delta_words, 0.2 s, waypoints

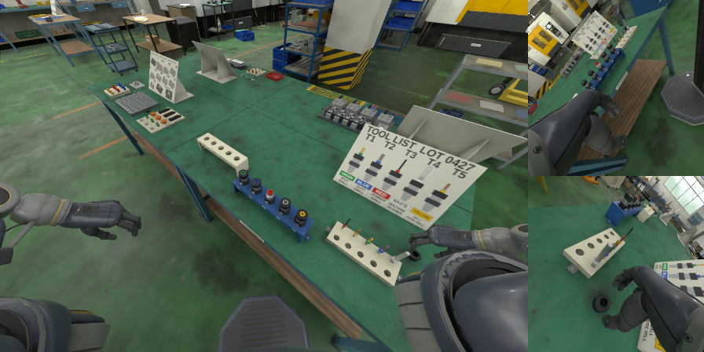R 569 642 200, 0 100 0, -87 0 50, 56, tips 15 11 124, 24 82 125, 6 82 126, -10 41 66, -21 39 60. L -399 487 197, 0 100 0, -94 0 -34, 40, tips 15 -19 124, 24 -74 125, 7 -74 125, -10 -40 66, -21 -39 60. Base. Camera 712, 0 76 64, 100 0 0

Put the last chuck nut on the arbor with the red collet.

R down 15 tipaway 0 close 17t500509500i499496500m500494499r500500500l500500499 L right 0 tipaway 0 open 1t500500500i500500500m500500500r500500499l500500500 B500499500
